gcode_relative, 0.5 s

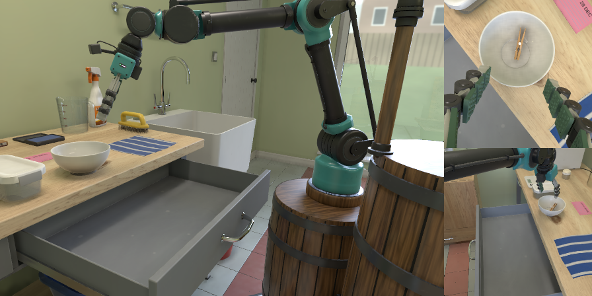R 264 736 323, 3 41 -91, 100 -7 0, 70. Camera -598 694 465, 91 -32 -28, -32 -95 5

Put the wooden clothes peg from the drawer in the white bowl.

G91 G1 X-0.3 Y-10.4 Z8.1
